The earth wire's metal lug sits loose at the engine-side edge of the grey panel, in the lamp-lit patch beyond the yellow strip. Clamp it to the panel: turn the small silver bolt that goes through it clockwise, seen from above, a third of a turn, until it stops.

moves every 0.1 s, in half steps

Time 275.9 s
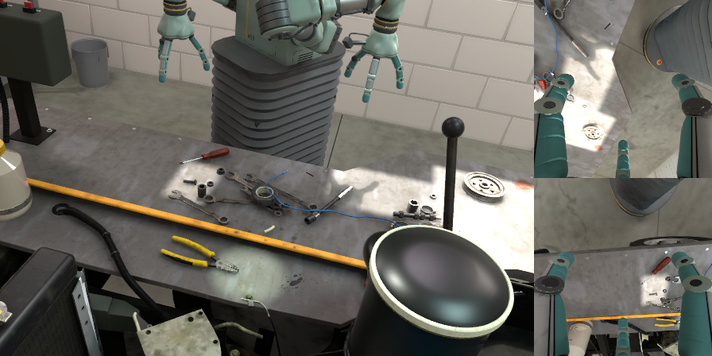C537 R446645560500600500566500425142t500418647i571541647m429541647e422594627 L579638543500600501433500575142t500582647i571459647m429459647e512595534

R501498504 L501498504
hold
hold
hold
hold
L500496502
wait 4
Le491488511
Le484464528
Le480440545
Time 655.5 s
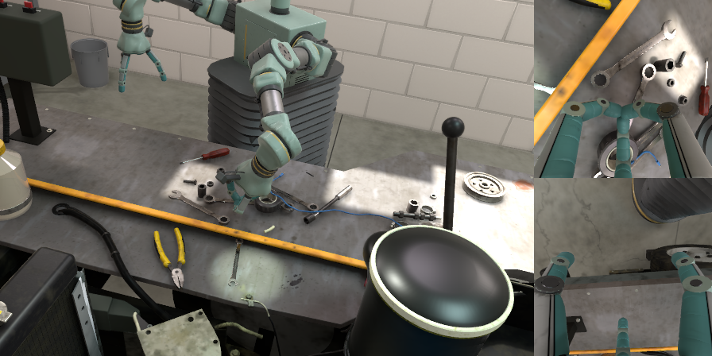C537 R409672591500600500566500425142t500418647i571541647m429541647e397618661 L496694476464590524425457551000t500505632i508495633m491496633e511623531

L487492542498550500500t500499499e544462494
L481498541498536500500e521470503
L473504542e495478511
L471510538
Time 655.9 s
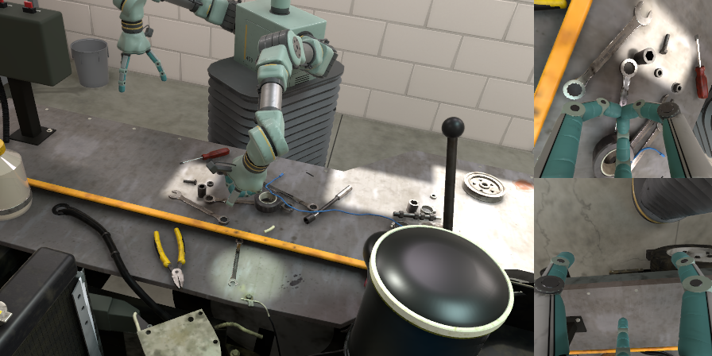C537 R409672591500600500566500425142t500418647i571541647m429541647e397618661 L493694483470590531439457566000t500505632i508495633m492495633e516616531

L472512534m503500498
L481510525
L490508515
L495502509
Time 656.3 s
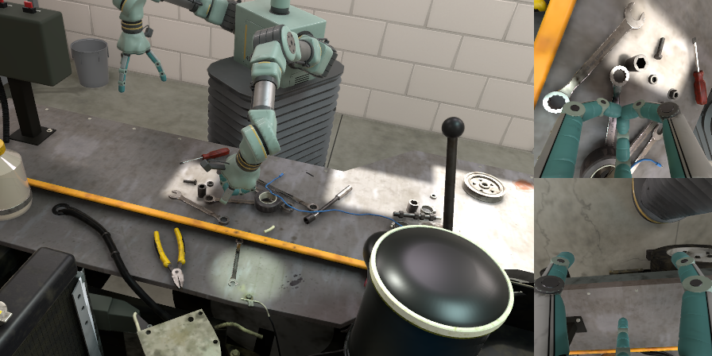C537 R409672591500600500566500425142t500418647i571541647m429541647e397618661 L489696487471590531439457567000t500504632i508495633m491495633e512614534

L499500504t500500499
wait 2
Li498501498
hold
L500498500
hold
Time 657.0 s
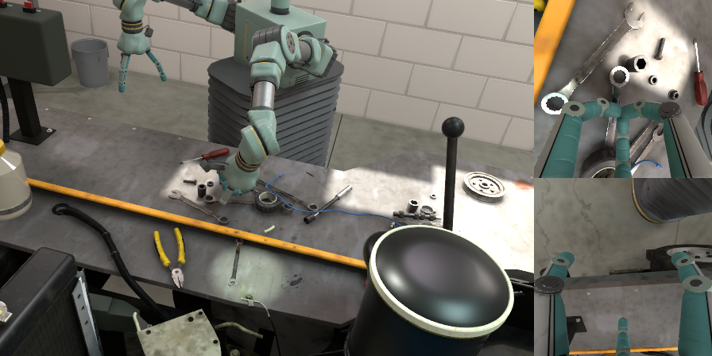C537 R409672591500600500566500425142t500418647i571541647m429541647e397618661 L489696487471590531439457567000t500505631i508495632m492495633e512614534

hold
hold
hold
L502482500500490500500t500501501i499500499m502500499
L503468496500478500500t500507501i503498499m497497499
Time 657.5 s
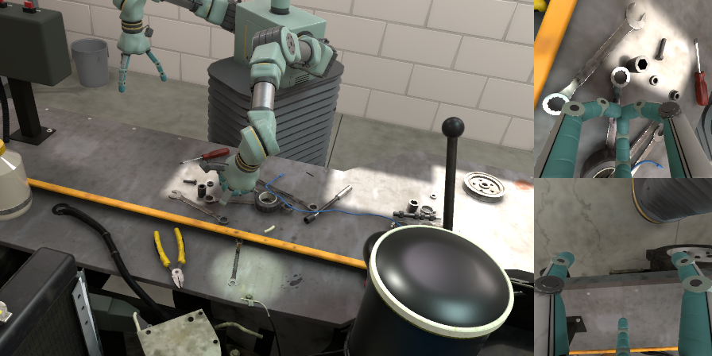C537 R409672591500600500566500425142t500418647i571541647m429541647e397618661 L489697487471590531439457567000t500505631i508495632m492495633e512614534

L506460487500464498500t500514502i508495500m492494500
L508462481500456498500t500515502i509495500m491494500
L509468475500450498500t500509500i507496501m493496501
L510472470500450498500
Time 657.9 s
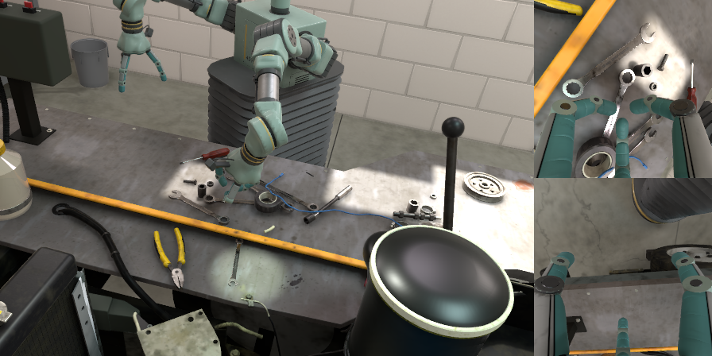C537 R409672591500600500566500425142t500418647i571541647m429541647e397618661 L490691483465591524425458550023t500520633i516490632m484489632e512611535

L510476466502450498500m499500500
L509480464502450498500
L511484464500450500500t500499500i500501500m500501500
L511486464500448498500
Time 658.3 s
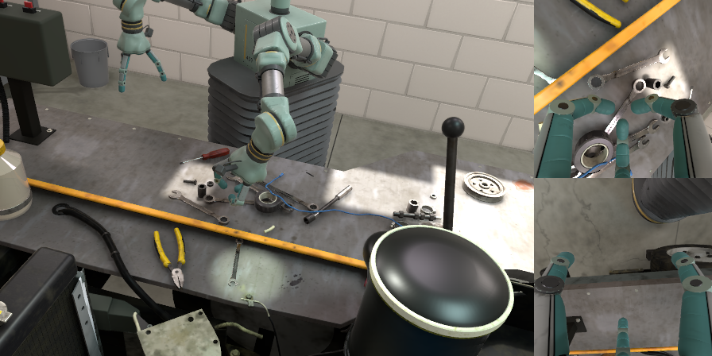C537 R409672591500600500566500425142t500418647i571541647m429541647e397618661 L491688477461591514413458526025t500520632i517489632m483489632e512610536

L511488464500448498500m501501500
L509490462500450498500
L509494462500450500500
L509494460500450498500
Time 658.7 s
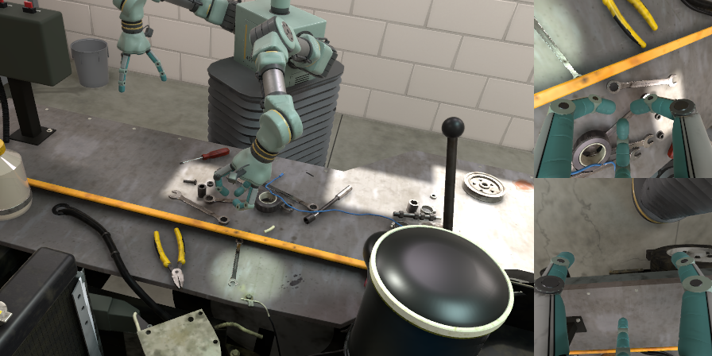C537 R409672591500600500566500425142t500418647i571541647m429541647e397618661 L493686470459591502409459500023t500519632i517490632m484490632e510611536

L509496460500448498500
L509496460500450498500
L509498462500450498500
L507500463500450498500
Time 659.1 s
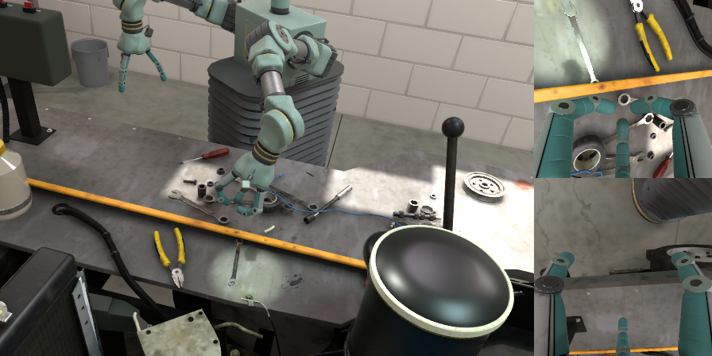C537 R409672591500600500566500425142t500418647i571541647m429541647e397618661 L494686463461592492411460477023t500519632i517490632m484490632e508614536

L507502463500450498500
L507502463500450500500
L507504463500448498500
L507506463500448498500
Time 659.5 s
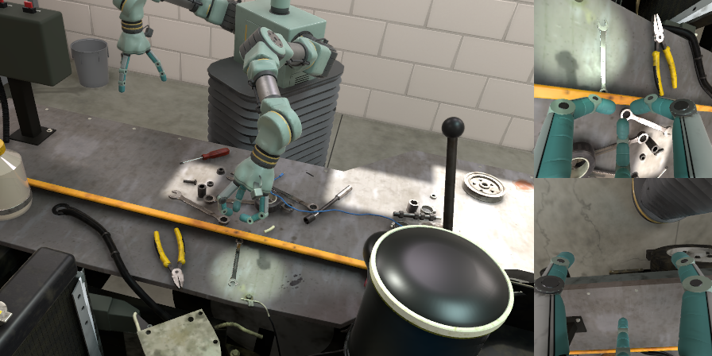C537 R409672591500600500566500425142t500418647i571541647m429541647e397618661 L496687456466592481423461449023t500519632i517490632m484490632e505619536

L505508463500450498500
L505508463500450498500
L505510463500450500500
L505512463500450498500
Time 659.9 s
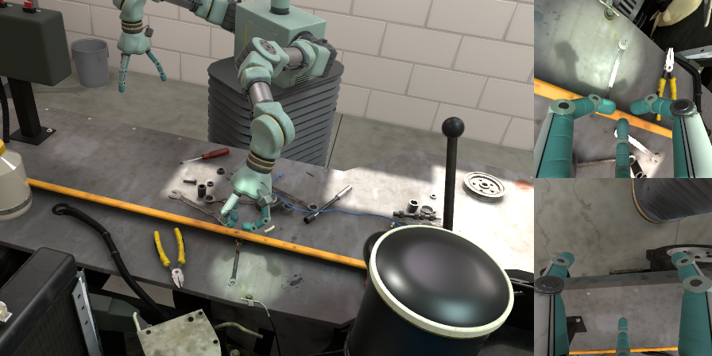C537 R409672591500600500566500425142t500418647i571541647m429541647e397618661 L497689449474593472440462429023t500519632i517490632m484490632e503625535

L505514463500448498500
L503516465500448498500
L504518467500448498500
L502520467498452500500
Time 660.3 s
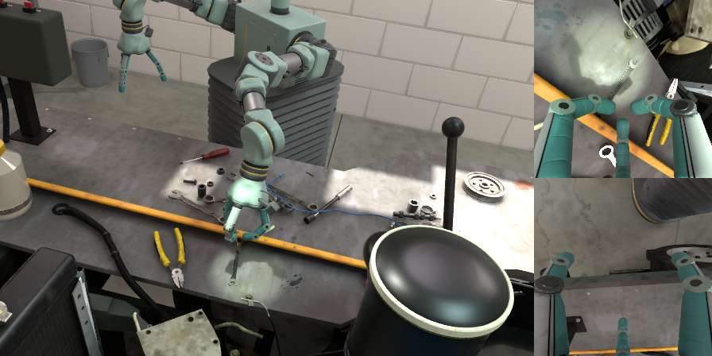C537 R409672591500600500566500425142t500418647i571541647m429541647e397618661 L497692443483593467460463416023t500519632i517490632m484490632e503633532

L502522469498460500500
L502526471498470500500
L501526476500482500500
L502524482
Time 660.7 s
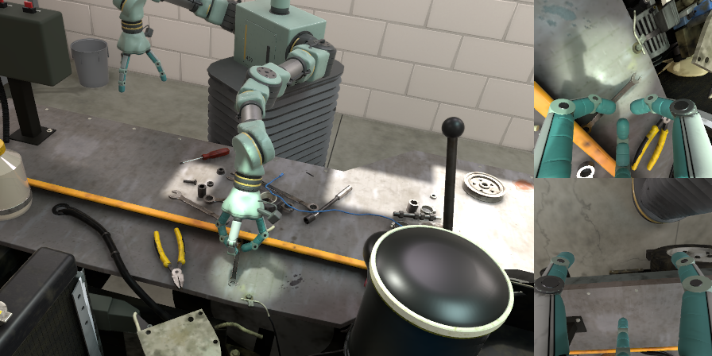C537 R409672591500600500566500425142t500418647i571541647m429541647e397618661 L498697436492593464480463409023t500519632i517490632m484490632e507641529

L501520490
L499514496
L500508500
hold
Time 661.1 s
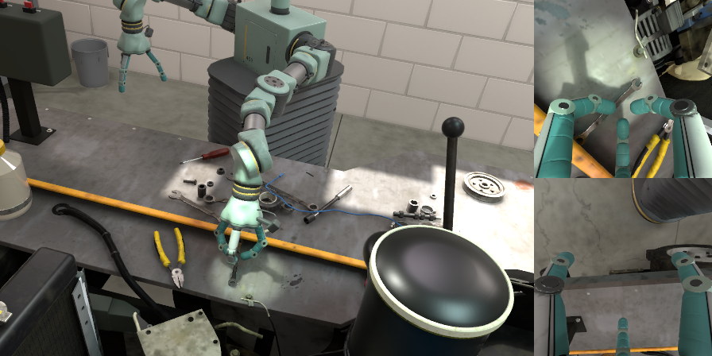C537 R409672591500600500566500425142t500418647i571541647m429541647e397618661 L498700434492593464481463409023t500519632i517490632m484490632e512644526

hold
hold
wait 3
L503494508
hold
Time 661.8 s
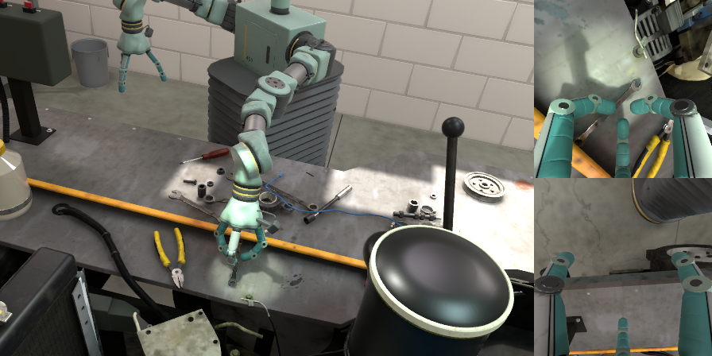C537 R409672591500600500566500425142t500418647i571541647m429541647e397618661 L498701434492593464481463409023t500519632i517490632m484490632e512645526

hold
L501496508
hold
hold
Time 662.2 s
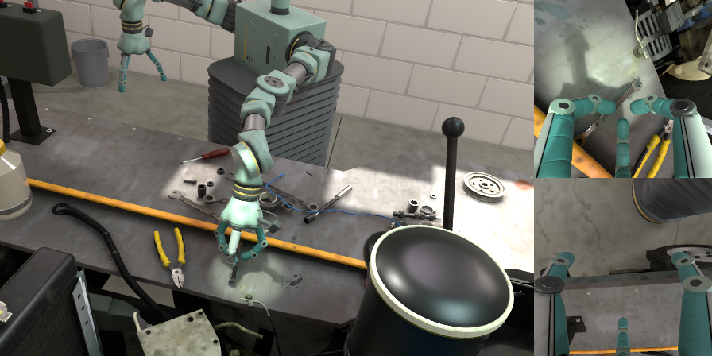C537 R409672591500600500566500425142t500418647i571541647m429541647e397618661 L498700434492593464481463409023t500519632i517490632m484490632e511644526

hold
L501502510502494500500
L502510514504488499500
L504516516506484499500
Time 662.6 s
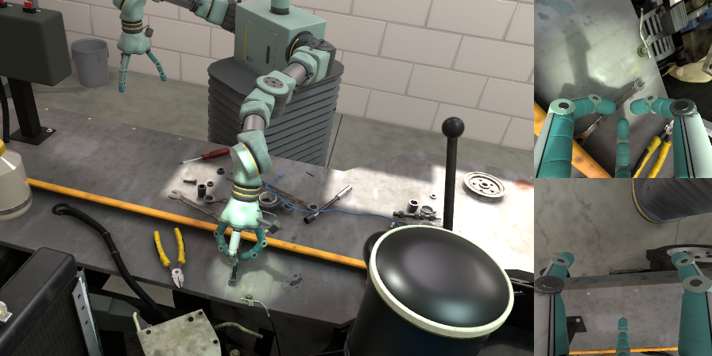C537 R409672591500600500566500425142t500418647i571541647m429541647e397618661 L498702435493593465485464408023t500519632i517490632m484490632e511645526

L504520516506482497500
L504518514
L504516512
L503512510
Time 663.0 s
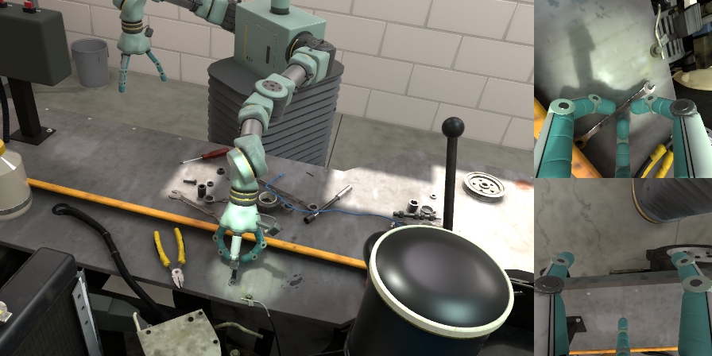C537 R409672591500600500566500425142t500418647i571541647m429541647e397618661 L498705436497594467491467406023t500519632i517490632m484490632e511647526

L501508508
L501504508500500502500
hold
hold
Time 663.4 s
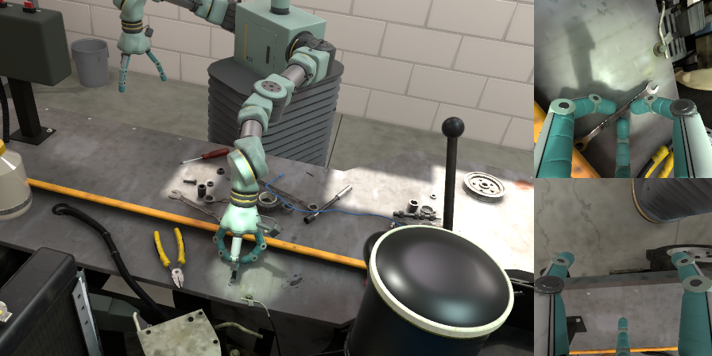C537 R409672591500600500566500425142t500418647i571541647m429541647e397618661 L498706436496594467491467406022t500519632i517491632m484491632e511648526

L501500506500500500500i499500501
hold
Li499499501m499499501
hold
Lt500495501i496502501m504502501
Lt500495500
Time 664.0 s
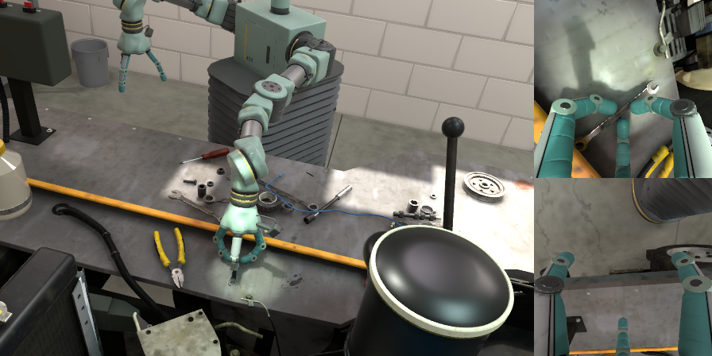C537 R409672591500600500566500425142t500418647i571541647m429541647e397618661 L498706437496594467491467406021t500519632i516491632m484491632e511648526

Lt500495500i496502500m504502500
Lt500495500i495502500m505502500
Lt500496500i495502500m504502500
Lt500496500i500499500m500499500
